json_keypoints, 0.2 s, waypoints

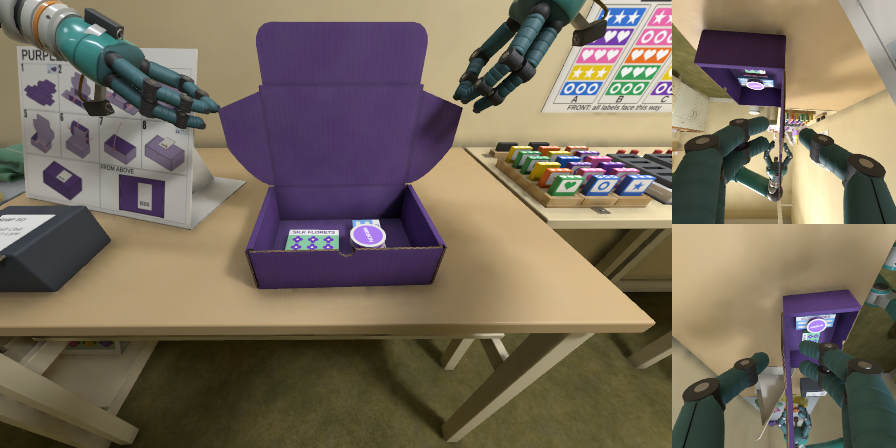R 577 -189 980, 1 50 -86, -100 2 0, 30, tips 0 -24 146, 12 23 147, -12 23 147. L 567 191 962, 4 -84 -54, 100 5 0, 30, tips 0 24 146, 12 -23 146, -12 -23 146. Base. Head 0 38. Camera 194 0 1045, 79 0 -61, 0 -100 0
{"right": {"points": [575.9, -248.9, 1084.0, 601.7, -188.9, 980.2, 551.7, -188.1, 980.3], "thumb": [0.0, -24.1, 145.7], "index": [11.5, 23.1, 146.7], "middle": [-11.5, 23.1, 146.7]}, "left": {"points": [561.6, 291.8, 1025.9, 591.8, 191.9, 961.7, 542.1, 189.4, 961.5], "thumb": [0.0, 23.9, 145.6], "index": [11.5, -23.0, 146.3], "middle": [-11.5, -22.9, 146.2]}, "base": [0.0, 0.0, 0.000], "head": [0.001, 0.662]}

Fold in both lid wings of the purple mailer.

{"right": {"points": [575.9, -245.9, 1078.0, 598.7, -185.9, 974.2, 554.6, -185.2, 974.3], "thumb": [0.0, -19.1, 145.7], "index": [11.5, 18.1, 146.7], "middle": [-11.5, 18.1, 146.7]}, "left": {"points": [562.4, 286.7, 1022.0, 590.3, 186.8, 957.6, 545.7, 184.4, 957.5], "thumb": [0.0, 18.9, 145.6], "index": [11.5, -19.0, 146.3], "middle": [-11.5, -18.9, 146.2]}, "base": [0.2, -0.1, 0.000]}
